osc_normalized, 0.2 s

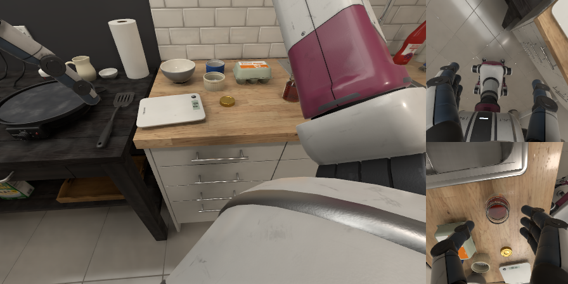R 362 -716 139, -1 0 -100, -67 75 1, 85, tips 0 -52 145, 23 51 147, 0 51 147, -23 51 147. L 458 -36 242, 0 0 -100, 0 -100 0, 126, tips 0 76 145, 23 -74 147, 0 -74 147, -23 -74 147. Camera 193 -61 362, 47 -54 -70, -75 -66 0

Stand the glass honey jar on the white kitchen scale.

[-0.005, 0.004, -0.152, 0.000, 0.000, 0.000, -0.05, 0.000, 0.000, 0.000, 0.000, -0.021, 0.000, 0.000, -0.021, 0.000, 0.000, -0.021, 0.000, 0.000, 0.000, 0.000, 0.000, 0.000, 0.000, -1.00, 0.000, 0.000, 0.000, 0.000, 0.000, 0.000, 0.000, 0.000, 0.000, 0.000, 0.000, 0.000]
